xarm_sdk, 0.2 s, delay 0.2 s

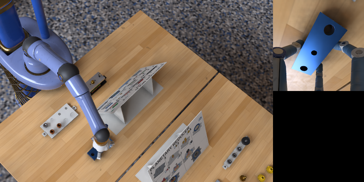R 650 -86 21, 0 0 -100, 100 2 0, 69, tips 0 -44 149, 35 23 146, -35 23 147. Base. Camera 972 -423 1734, -22 38 -90, 73 67 11
arm.set_servo_cartesian([649.7, -86.1, 21.0, -179.8, -0.2, 91.1])
arm.set_gripper_position(413)
arm.move_thumb(0.0, -44.2, 149.0)
arm.move_index(34.9, 23.0, 146.4)
arm.move_middle(-34.7, 22.9, 146.8)
base.move(0.0, 0.0, 0.0)

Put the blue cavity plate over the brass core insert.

arm.set_servo_cartesian([611.4, -83.8, 60.1, -179.9, -0.2, 91.1])
arm.set_gripper_position(323)
arm.move_thumb(0.0, -32.3, 147.5)
arm.move_index(31.1, 15.1, 145.4)
arm.move_middle(-31.6, 15.8, 145.7)
